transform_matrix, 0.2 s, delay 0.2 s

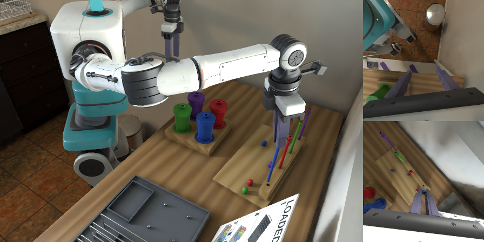R 543 -484 1083, 17 -1 -98, -6 -100 0, 12. L 340 144 1043, 0 0 -100, 48 88 0, 82. Base. Camera 190 -979 1578, 13 77 -62, 99 -16 1
right matrix: 0.983 -0.063 0.172 0.543 -0.062 -0.998 -0.009 -0.484 0.173 -0.002 -0.985 1.083; gripper: 0.012
left matrix: -0.877 0.480 -0.001 0.340 0.480 0.877 0.002 0.144 0.001 0.001 -1.000 1.043; gripper: 0.082
base: 0.000 0.000 0.000

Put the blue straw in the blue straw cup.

right matrix: 0.980 0.090 0.175 0.512 0.089 -0.996 0.016 -0.431 0.176 0.000 -0.984 1.134; gripper: 0.000
left matrix: -0.877 0.480 0.000 0.340 0.480 0.877 0.001 0.145 0.001 0.001 -1.000 1.043
